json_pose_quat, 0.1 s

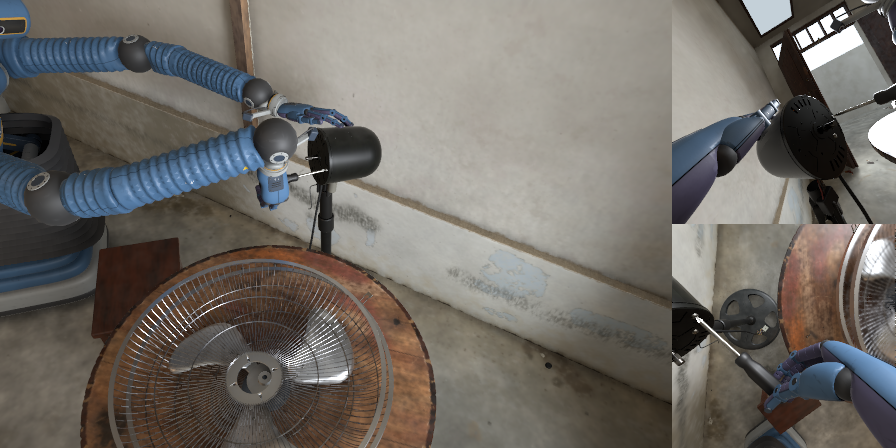R 886 -624 854, -12 81 -57, 5 -57 -82, 20, tips 14 28 144, 25 63 143, 7 63 144, -10 53 138. L 1049 -469 808, 31 -66 -68, -66 36 -66, 19, tips 62 -120 84, 32 -153 119, -16 -155 126, -23 -143 125. Camera 765 -1476 1616, 23 65 -73, 96 -29 5
{"right": {"position": [0.886, -0.624, 0.854], "rotation": [0.459, -0.886, -0.052, 0.042], "gripper": 0.020, "thumb": [0.014, 0.028, 0.144], "index": [0.025, 0.063, 0.143], "middle": [0.007, 0.063, 0.144], "ring": [-0.010, 0.053, 0.138]}, "left": {"position": [1.049, -0.469, 0.808], "rotation": [0.006, 0.400, -0.824, 0.401], "gripper": 0.019, "thumb": [0.062, -0.120, 0.084], "index": [0.032, -0.153, 0.119], "middle": [-0.016, -0.155, 0.126], "ring": [-0.023, -0.143, 0.125]}}

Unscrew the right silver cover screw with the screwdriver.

{"right": {"position": [0.890, -0.624, 0.851], "gripper": 0.005, "thumb": [0.017, 0.054, 0.141], "index": [0.021, 0.042, 0.135], "middle": [0.005, 0.051, 0.138], "ring": [-0.009, 0.052, 0.137]}, "left": {"position": [1.041, -0.474, 0.790], "rotation": [0.032, 0.410, -0.833, 0.370], "gripper": 0.003, "thumb": [0.062, -0.121, 0.084], "index": [0.030, -0.129, 0.135], "middle": [-0.021, -0.140, 0.134], "ring": [-0.016, -0.131, 0.133]}}
